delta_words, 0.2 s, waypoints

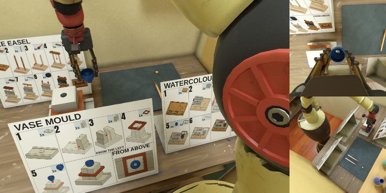R -217 462 532, 0 100 1, 97 0 26, 51. Base. Camera 674, 3 75 67, 100 -4 0

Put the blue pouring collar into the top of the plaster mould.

R left 41 up 7 near 31 tipaway 0 close 13 B500500500
